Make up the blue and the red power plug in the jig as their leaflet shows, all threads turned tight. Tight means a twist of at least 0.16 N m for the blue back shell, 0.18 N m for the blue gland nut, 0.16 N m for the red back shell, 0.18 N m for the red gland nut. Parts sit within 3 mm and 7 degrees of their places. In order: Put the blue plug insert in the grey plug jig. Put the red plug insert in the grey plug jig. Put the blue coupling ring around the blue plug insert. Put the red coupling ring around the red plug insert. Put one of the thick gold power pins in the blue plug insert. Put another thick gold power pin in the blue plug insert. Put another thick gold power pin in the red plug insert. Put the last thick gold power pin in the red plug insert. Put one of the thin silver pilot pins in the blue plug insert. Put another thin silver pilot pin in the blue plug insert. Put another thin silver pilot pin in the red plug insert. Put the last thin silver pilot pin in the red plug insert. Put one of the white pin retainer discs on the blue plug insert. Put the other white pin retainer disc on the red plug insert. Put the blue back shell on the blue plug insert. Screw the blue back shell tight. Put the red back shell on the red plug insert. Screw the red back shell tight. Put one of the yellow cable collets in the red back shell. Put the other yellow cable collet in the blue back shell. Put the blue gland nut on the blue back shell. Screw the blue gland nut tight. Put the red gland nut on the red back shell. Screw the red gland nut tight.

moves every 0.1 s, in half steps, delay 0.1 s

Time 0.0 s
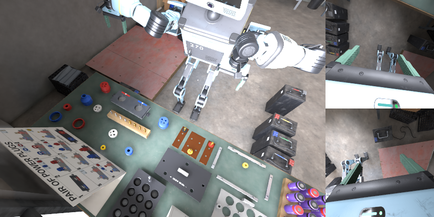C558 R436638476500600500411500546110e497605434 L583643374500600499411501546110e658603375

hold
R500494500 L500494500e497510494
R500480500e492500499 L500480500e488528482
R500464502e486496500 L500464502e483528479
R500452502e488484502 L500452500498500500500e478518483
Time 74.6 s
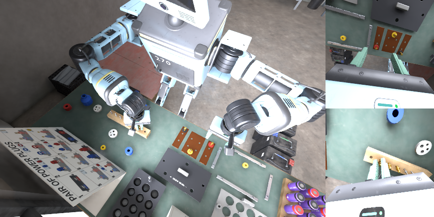C558 R479677330500600500401500489007e421615382 L561648303500600500414500551068e634609323

hold
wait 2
R500478500
R500456502e495470503
R498442516
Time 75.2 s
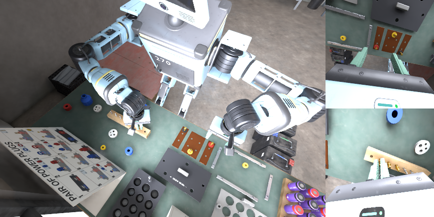C558 R479672330500600500401500489006e421612382 L561648303500600500414500551068e634609323

R497440538
R494442570
R492446600
R491454614e451470550
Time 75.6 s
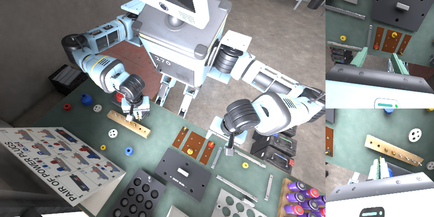C558 R477660344500600499401500489006e413605388 L561648303500600500414500551068e634609323

R493466612e457470549
R495496584
R497522548502498500500
R499532520
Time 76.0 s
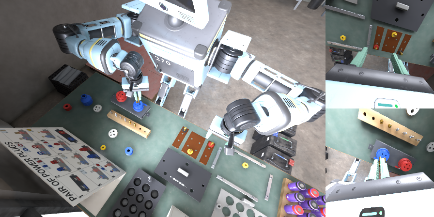C558 R476658362500600499401500488006e406602396 L561648303500600500414500551068e633609323

R499524506
R500512502
hold
hold
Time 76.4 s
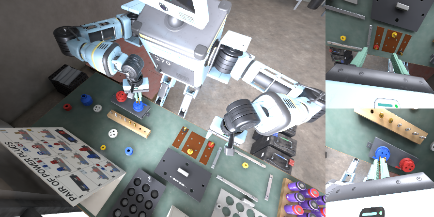C558 R476661363500600500401500488006e406604396 L561648303500600500414500551068e633609323

hold
hold
R500502500
R500506498
R500508498
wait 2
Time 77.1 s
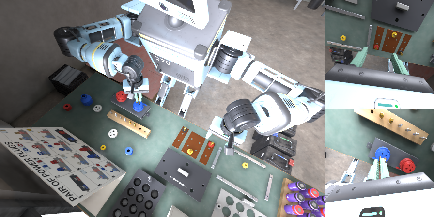C558 R476663363500600500401500488006e406605396 L561648303500600500414500551068e633609323

R502502500
hold
R500504500
R500504500
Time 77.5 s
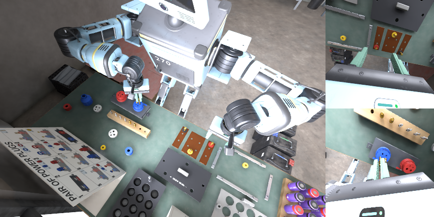C558 R476663363500600500401500488006e406605396 L561648303500600500414500551068e633609323

R500504500
R500506500
R500508500
R500510500
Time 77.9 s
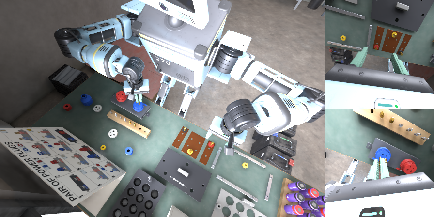C558 R476664363500600500401500488006e406606396 L561648303500600500414500551068e633609323

R500510500
R500510500
R500510500
R500510500
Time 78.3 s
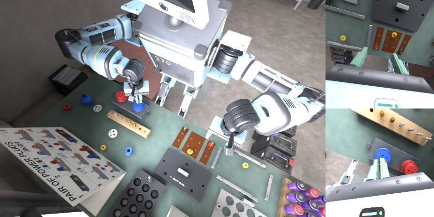C558 R476667363500600500401500488006e406607396 L561648303500600500414500551068e633609323

R500510500
R500510500
R500510500
R500510500
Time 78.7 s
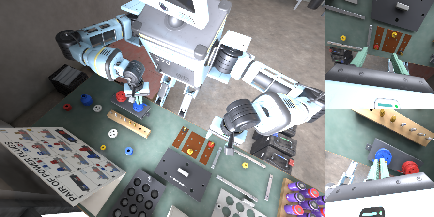C558 R476669363500600500401500488006e406609395 L561648303500600500414500551068e633609323

R500510500
R500512500
R500512500
R500508500
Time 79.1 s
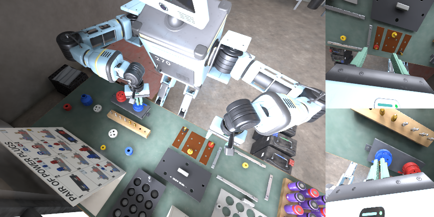C558 R476671363500600500401500488006e406610395 L561648303500600500414500551068e633609323

R500504500
R500502500
R500502500
R500502500
hold
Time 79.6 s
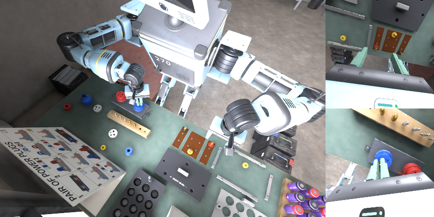C558 R476672363500600500401500488006e406611395 L561648303500600500414500551068e633609323

R500500500
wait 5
R500500500500500500510
R500500500500500500507
hold
hold
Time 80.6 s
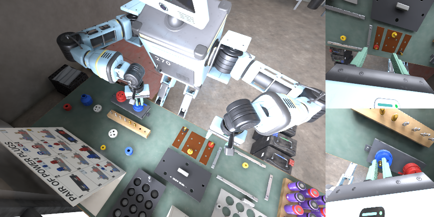C558 R476672363500600500401500488013e406611395 L561648303500600500414500551068e633609323

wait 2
R499474494
R496452481
R492450442500502500500
R487464405502502500503
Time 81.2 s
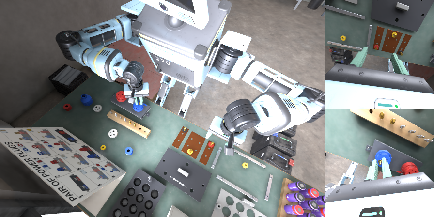C558 R476666360500600500401500488013e407607394 L561648303500600500414500551068e633609323

R481476386
R483490389e537496465
R488516424e528506474
R493536461498502500500
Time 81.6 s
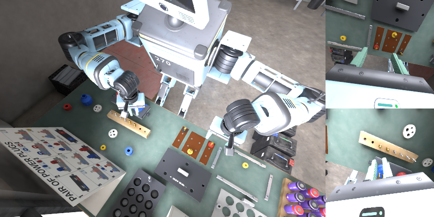C558 R472661336500600501401500489016e415607387 L561648302500600500414500551068e633609323

R496538485
R499524496
R500514500
hold
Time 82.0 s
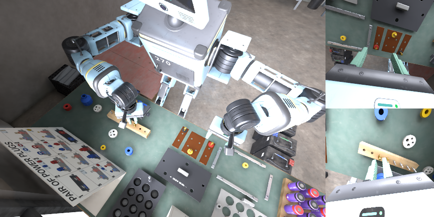C558 R472668333500600500401500490016e415610386 L561648303500600500414500551068e633609323

R500500500
hold
hold
R500520500
R502540500
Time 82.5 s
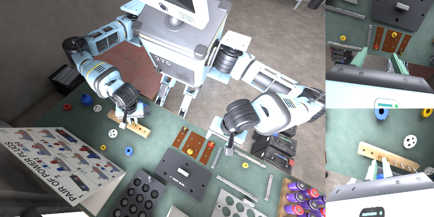C558 R472669333500600500401500490016e415611386 L561648303500600500414500551068e633609323

R502544500
R500532500
R500518500
hold
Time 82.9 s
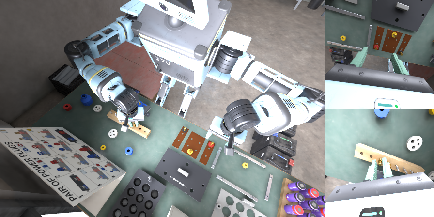C558 R472677333500600500401500490016e415615386 L561648303500600500414500551068e633609323

hold
hold
R500500500500500500484
hold
hold
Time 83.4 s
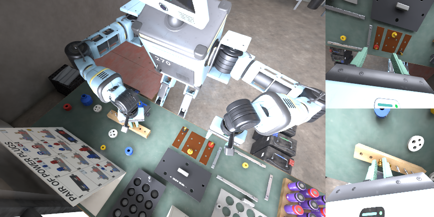C558 R472677333500600500401500490007e415615386 L561648303500600500414500551068e633609323

hold
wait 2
R500478500
R500456502e500470500
R497442506
